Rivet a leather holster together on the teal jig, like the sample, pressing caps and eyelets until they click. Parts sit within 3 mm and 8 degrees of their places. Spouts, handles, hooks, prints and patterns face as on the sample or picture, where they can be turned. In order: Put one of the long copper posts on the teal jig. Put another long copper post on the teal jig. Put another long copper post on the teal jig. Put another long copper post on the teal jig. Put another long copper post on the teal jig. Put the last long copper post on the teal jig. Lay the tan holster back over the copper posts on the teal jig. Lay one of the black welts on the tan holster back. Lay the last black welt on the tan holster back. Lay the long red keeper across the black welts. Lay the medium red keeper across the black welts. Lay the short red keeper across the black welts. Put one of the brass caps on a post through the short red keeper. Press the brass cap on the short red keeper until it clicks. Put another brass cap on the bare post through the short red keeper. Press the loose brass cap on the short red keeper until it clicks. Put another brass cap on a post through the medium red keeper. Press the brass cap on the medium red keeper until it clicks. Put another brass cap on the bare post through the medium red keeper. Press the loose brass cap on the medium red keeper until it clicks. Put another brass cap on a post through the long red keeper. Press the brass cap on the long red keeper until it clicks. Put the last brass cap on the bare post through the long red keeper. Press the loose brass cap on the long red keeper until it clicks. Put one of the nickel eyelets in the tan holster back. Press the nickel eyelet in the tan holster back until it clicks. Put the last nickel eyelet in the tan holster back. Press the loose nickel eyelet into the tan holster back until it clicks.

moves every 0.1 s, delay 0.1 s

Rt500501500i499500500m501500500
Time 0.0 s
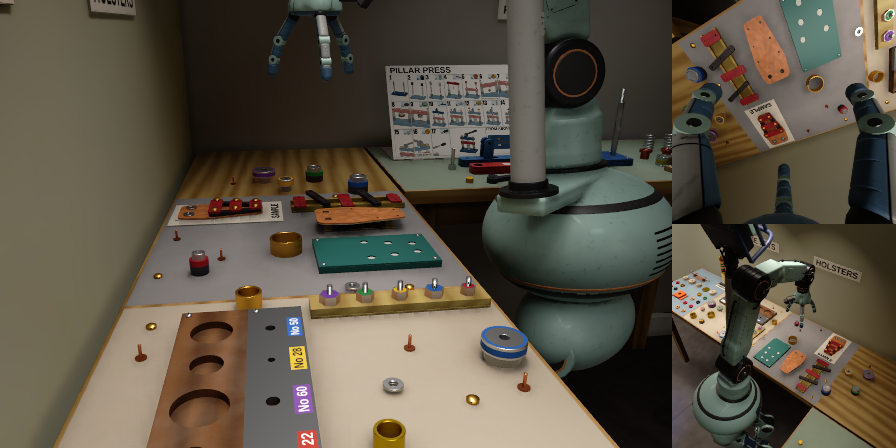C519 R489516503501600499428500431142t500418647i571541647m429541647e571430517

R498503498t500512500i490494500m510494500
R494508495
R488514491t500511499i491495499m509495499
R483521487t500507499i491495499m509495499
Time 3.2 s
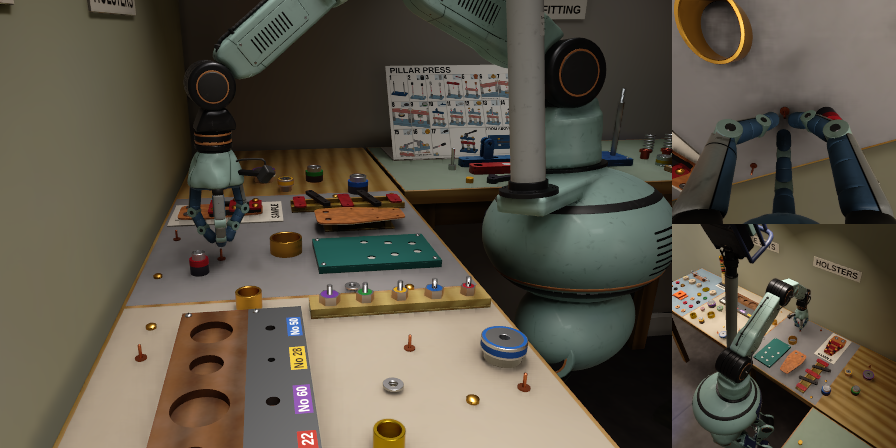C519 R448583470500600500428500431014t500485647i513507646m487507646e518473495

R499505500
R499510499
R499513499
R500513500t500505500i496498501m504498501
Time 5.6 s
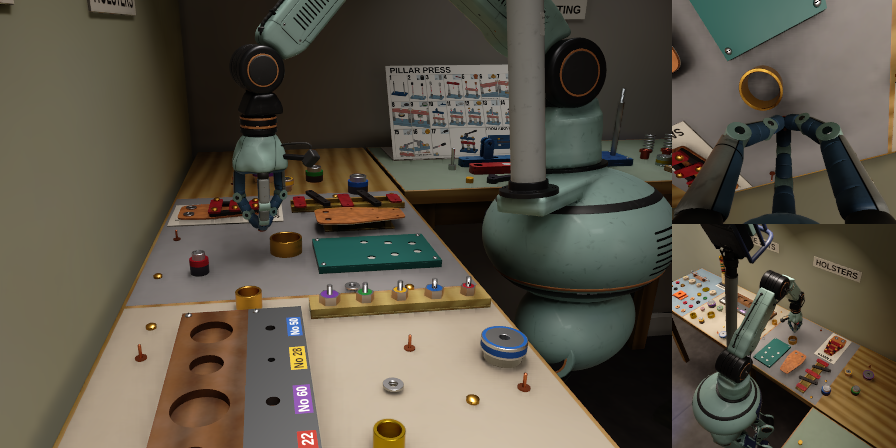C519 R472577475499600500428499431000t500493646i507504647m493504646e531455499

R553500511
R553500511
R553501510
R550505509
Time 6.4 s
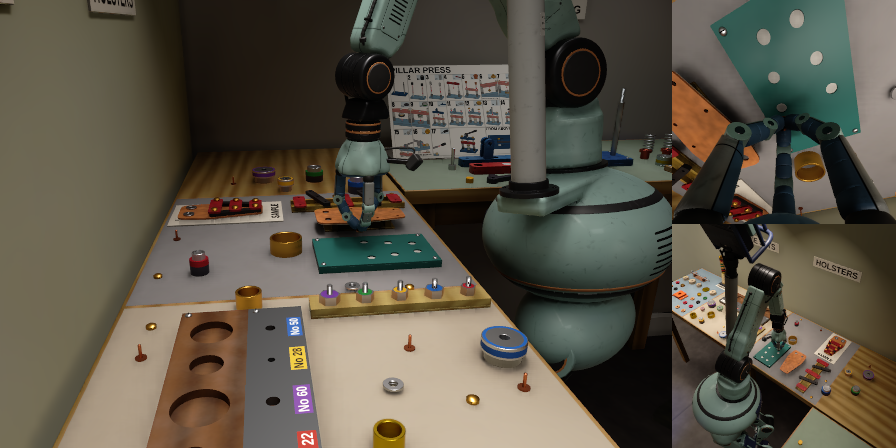C519 R510583483500600500428500431000t500493646i507504647m493504646e544443504

R501506501
R500503501
hold
hold
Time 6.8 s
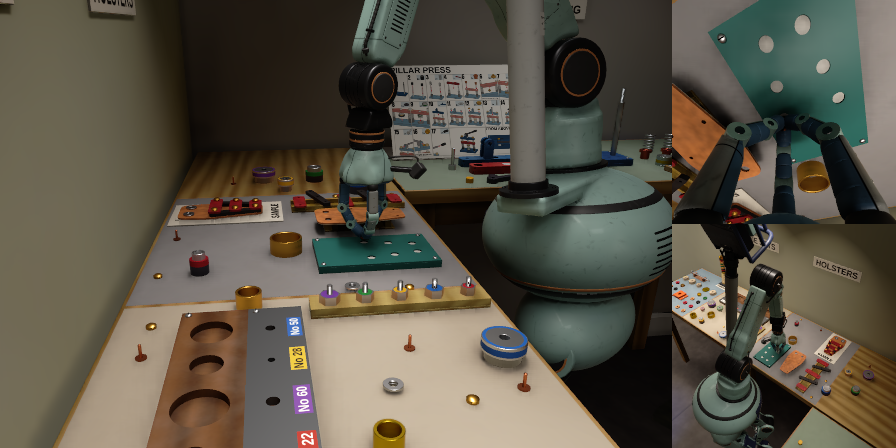C519 R510585483500600500428500431000t500493646i507504647m493504646e543444503

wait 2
R500501500
R500503500
R500504500
R500503500
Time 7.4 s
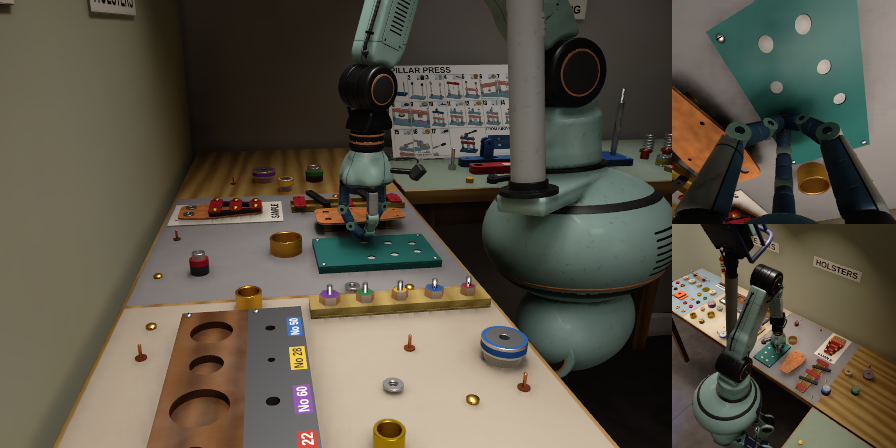C519 R510586483500600500428500431000t500493646i507504647m493504646e542444503

R500502500
R500502500t500503499i495498498m505499498
Rt500501499i498499499m502500499
Rt500499500i501501500m499500500
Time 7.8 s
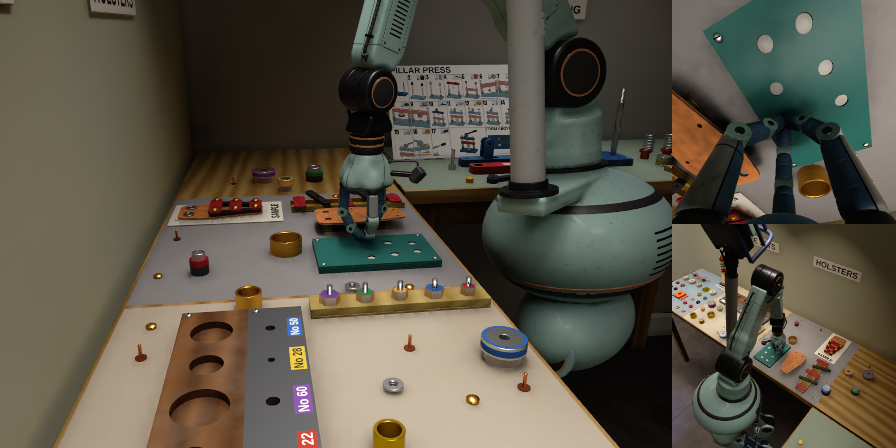C519 R510586483500600500428500431001t500493646i508504647m493504647e542445503

Rt500496500i503501500m497501500
Rt500495500i504502500m495502500
Rt500494500i505503500m495503500
Ri503502500m497502500
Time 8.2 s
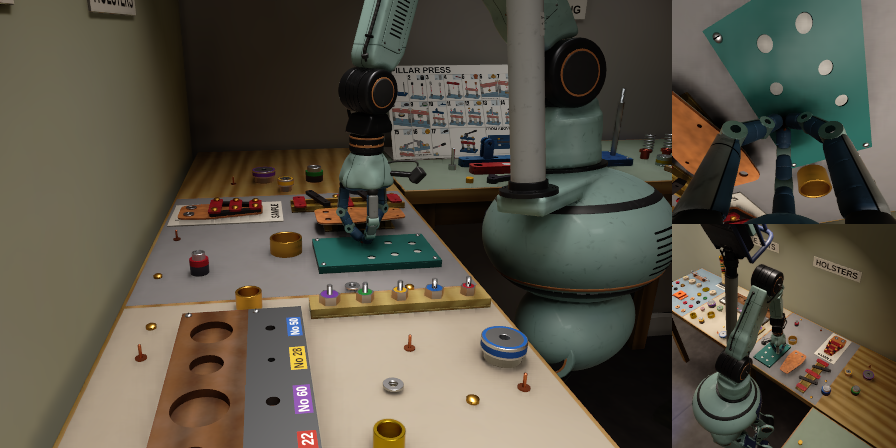C519 R510587483500600500428500431009t500488646i511506647m488506647e542445503

hold
hold
hold
R499493501t500499500i501501500m499501500
R496486505
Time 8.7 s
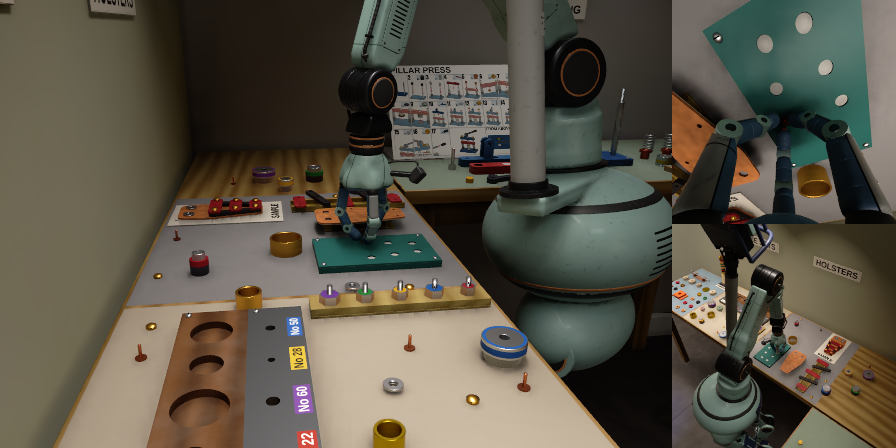C519 R510585483500600500428500431013t500485646i513507647m487507647e542444503

R488484517
R480486528
R473491537500500501500
R469496543501500501500
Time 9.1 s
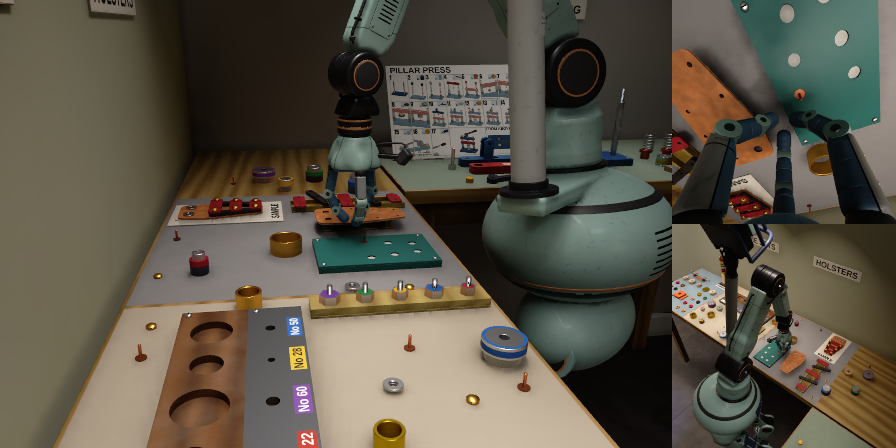C519 R502579494499600500428499431015t500484646i514508647m486508647e545442510

R469499545502500501500
R469500544502500502500
R468500544
R469500544501500502500
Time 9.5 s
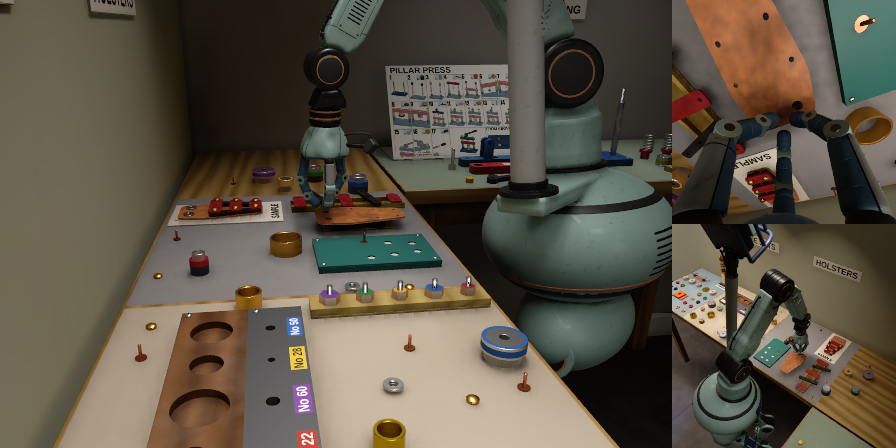C519 R488579514498600501428499431015t500484646i514508647m486508647e540446519

R469501544502500502500
R468501544502500503500
R468500544
R469500544501500502500
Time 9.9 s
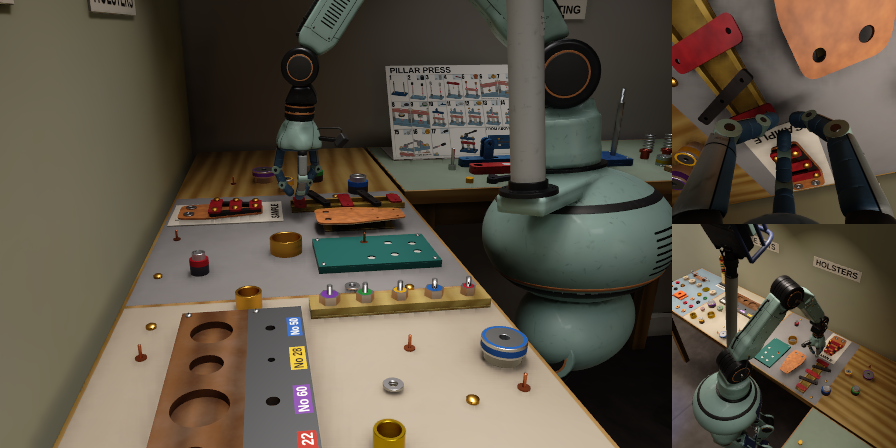C519 R474579533495600502428498431015t500484646i514508647m486508647e535452527

R469500545502500502500
R468500544502500502500
R468500543501500502500
R468501545501500502500
